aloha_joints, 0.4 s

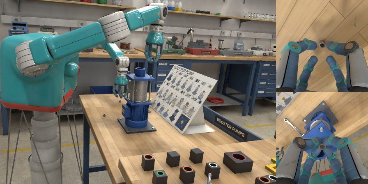R joints 114 31 -74 62 110 -103 -146, 513 -61 335, -1 0 -100, -92 -40 1, 8, tips 0 -10 123, 11 0 123, 0 11 122, -11 0 122. L joints 75 81 -88 125 -96 68 -16, 371 324 45, 0 0 -100, 23 -97 0, 28, tips 0 20 123, 21 0 123, 0 -21 123, -21 0 123. Torso joints 350. Base. Camera 387 -1174 498, 6 96 -27, 100 -4 7
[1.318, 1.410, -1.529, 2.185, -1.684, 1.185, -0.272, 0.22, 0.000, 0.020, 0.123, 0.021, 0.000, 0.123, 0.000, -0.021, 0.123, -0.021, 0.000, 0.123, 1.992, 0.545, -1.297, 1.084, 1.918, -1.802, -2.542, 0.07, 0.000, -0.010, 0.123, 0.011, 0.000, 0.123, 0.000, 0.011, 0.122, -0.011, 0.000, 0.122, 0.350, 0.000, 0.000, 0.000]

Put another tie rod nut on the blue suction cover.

[1.317, 1.410, -1.530, 2.184, -1.684, 1.185, -0.272, 0.22, 0.000, 0.020, 0.123, 0.021, 0.000, 0.123, 0.000, -0.021, 0.122, -0.021, 0.000, 0.123, 1.983, 0.554, -1.296, 1.109, 1.910, -1.784, -2.530, 0.00, 0.000, 0.001, 0.116, -0.006, 0.000, 0.112, 0.000, -0.005, 0.113, 0.006, 0.000, 0.112, 0.350, 0.000, 0.000, 0.000]
